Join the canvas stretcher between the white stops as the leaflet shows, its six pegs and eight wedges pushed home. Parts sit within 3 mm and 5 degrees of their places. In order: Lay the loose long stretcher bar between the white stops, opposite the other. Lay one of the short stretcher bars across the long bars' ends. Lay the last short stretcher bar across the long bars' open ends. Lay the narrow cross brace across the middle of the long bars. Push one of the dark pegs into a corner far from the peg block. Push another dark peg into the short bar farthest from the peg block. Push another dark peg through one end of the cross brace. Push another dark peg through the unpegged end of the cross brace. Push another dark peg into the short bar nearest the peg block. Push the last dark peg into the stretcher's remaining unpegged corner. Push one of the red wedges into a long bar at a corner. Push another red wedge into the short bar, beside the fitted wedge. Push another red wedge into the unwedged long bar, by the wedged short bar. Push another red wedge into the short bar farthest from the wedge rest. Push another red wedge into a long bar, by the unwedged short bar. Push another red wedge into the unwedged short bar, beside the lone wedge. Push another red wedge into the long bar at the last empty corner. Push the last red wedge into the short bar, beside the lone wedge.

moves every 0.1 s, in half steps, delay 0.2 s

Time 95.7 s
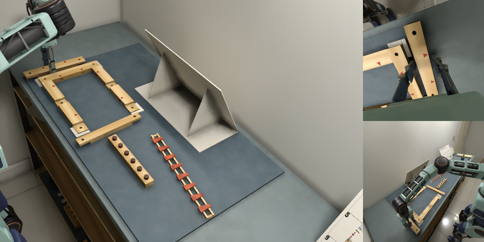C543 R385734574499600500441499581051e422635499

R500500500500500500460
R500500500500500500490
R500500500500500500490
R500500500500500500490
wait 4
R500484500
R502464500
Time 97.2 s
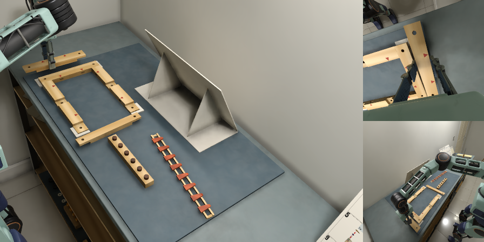C543 R388722571500600501441499581039e428626493

R578500417
R579502413498498500500
R579500413
R577500415
R577500415e547488413
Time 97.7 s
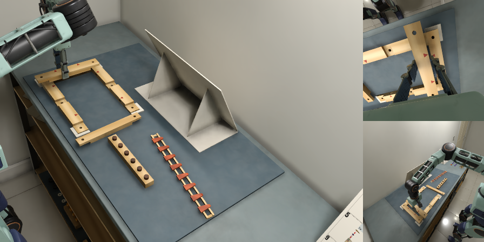C543 R406722551499600501440499580039e444621476

R577500413
R579500415
R579500413
R577500415498498500500
R576500417
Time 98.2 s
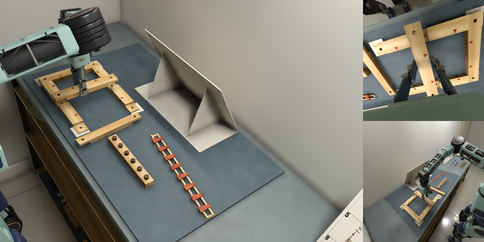C543 R430722525499600501440499580039e458615446

R570504422e511498418
R556518438e510510439
R538530458e508516465
R522534478
R507528493
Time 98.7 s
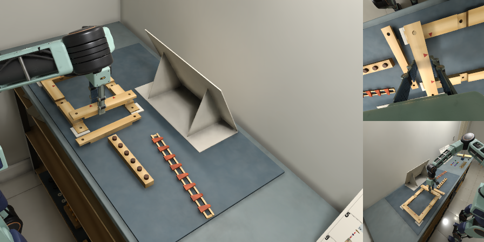C543 R448723507499600501439498580039e461615428

R500518498
hold
hold
hold
R500500502
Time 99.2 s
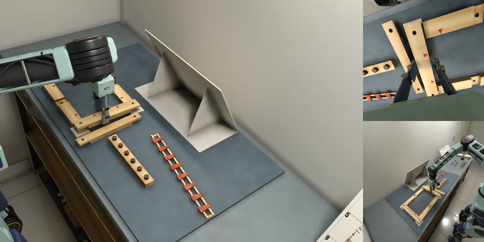C543 R450730504499600500440499580039e462618426

R500502504
R500506504
R498508504502500498500
R498508504
R498508502
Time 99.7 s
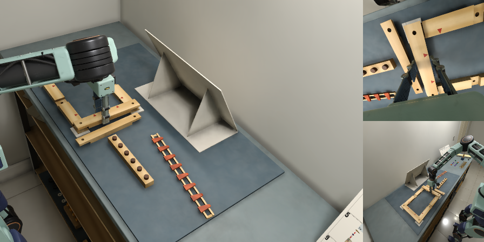C543 R450730504500600501439499580039e462618427

hold
R500504500
R498504500
R498506500
R500508500
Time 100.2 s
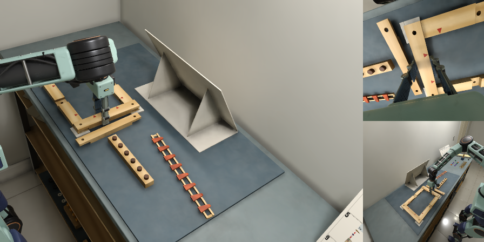C543 R450732505500600501440499580039e462619428

R500508500
R500506500
hold
hold
R500502500500500500512
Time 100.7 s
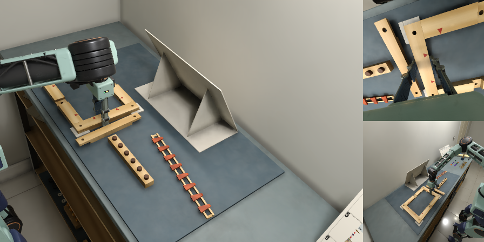C543 R450734505500600501439499580039e462620429

hold
hold
hold
hold
hold
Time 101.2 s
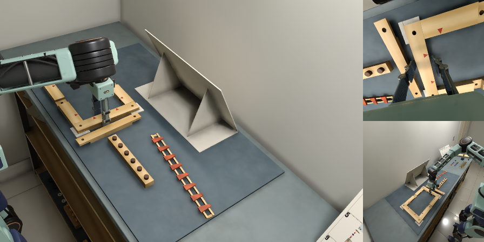C543 R450734505500600501439499580052e462620429

R500480500500500500496
R502458498
R510446485500498500500
R523446469500496500500e491472453
R535470454500494500500
R542502445500494500500
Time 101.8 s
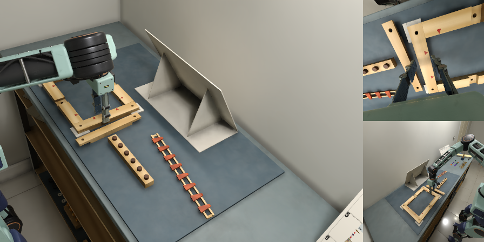C543 R451727504500600501439499579048e461615426

R530524461
R514528480
R506518495498498500500
hold
R500502500
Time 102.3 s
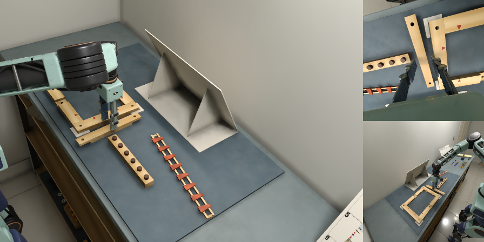C543 R459726493500600501436499577048e460615415

hold
R500504500
R500520500
R500538500
R500534502
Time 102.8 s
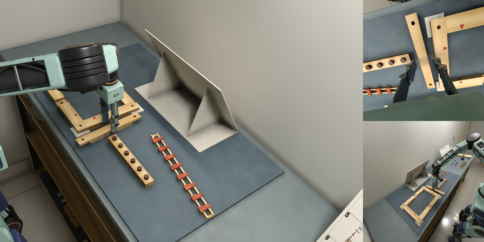C543 R459728493500600501435500576048e461615415

R500518500
hold
hold
hold
R500500500500502500460
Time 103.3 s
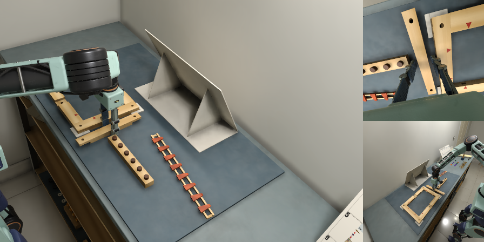C543 R459734493500600501435500576048e462619417

R500500500500502500460
R500500500500500500460
R500500500500500500461
hold
hold
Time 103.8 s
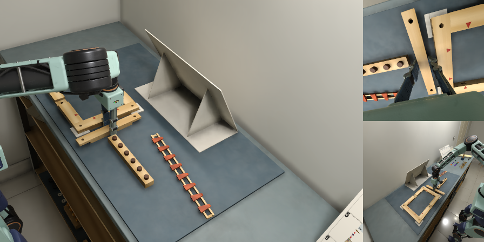C543 R459734493500600501436499577029e462619417

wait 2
R500484500
R498466502e495486490
R495450507
R490444517
R474458543498500498500
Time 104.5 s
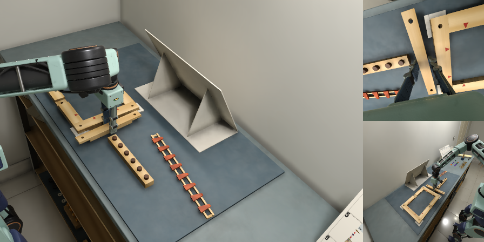C543 R459731493500600501436499577029e461617416

R461480569496502498500
R451494586496502496500
R444498595496502496500e497516603
R442500597498502496500e491518602
R444500597498502496500
